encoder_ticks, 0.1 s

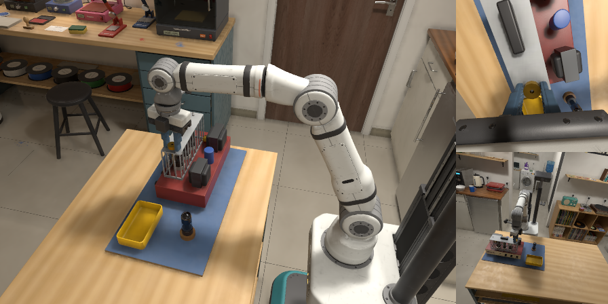R joints 1 23 71 0 86 103, 623 -11 1051, 0 0 -100, -97 24 0, 27. Torso joints 339. Base. Camera 315 731 1698, 14 -75 -65, -98 -21 2
2060,2310,2856,2045,3025,3219,27,339,0,0,2048

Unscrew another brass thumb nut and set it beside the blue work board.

2060,2309,2858,2046,3023,2877,14,339,0,0,2048
